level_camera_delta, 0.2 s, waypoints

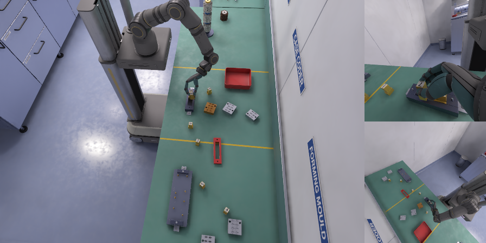R -11 1060 762, -1 55 -83, -99 13 10, 13, tips 12 27 104, 20 52 105, 5 53 105. Base. Camera 1142, -5 87 49, 100 6 0

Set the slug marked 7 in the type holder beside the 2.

R499503499500502500488t501516494i499493498m499492496 B500500500
